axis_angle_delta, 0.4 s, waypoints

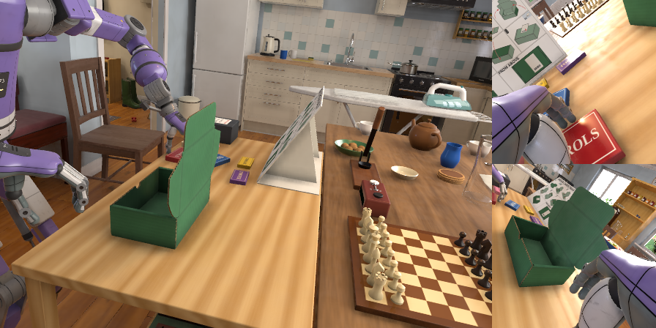R 461 -284 913, 18 20 -96, 64 72 27, 52, tips 15 13 125, 21 80 125, 4 80 125, -13 81 122. L 396 341 799, 1 0 -100, -100 4 -1, 80, tips 15 1 125, 21 -93 125, 4 -94 125, -13 -95 122. Base. Camera 879 -705 1230, -22 91 -36, 96 27 11

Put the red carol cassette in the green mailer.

right position: 0.0 0.0 0.0; rotation: 0.14 -0.86 0.50 0.2; gripper: 5.1; thumb: 0.0 0.0 0.0; index: 0.0 0.1 0.0; middle: 0.0 0.0 0.0; ring: 0.0 0.0 0.0
left position: 0.0 0.0 0.0; gripper: 6.9; thumb: 0.0 -0.5 0.0; index: 0.0 0.5 0.0; middle: 0.0 0.6 0.0; ring: 0.0 0.6 0.0
base: 0.0 0.0 0.0
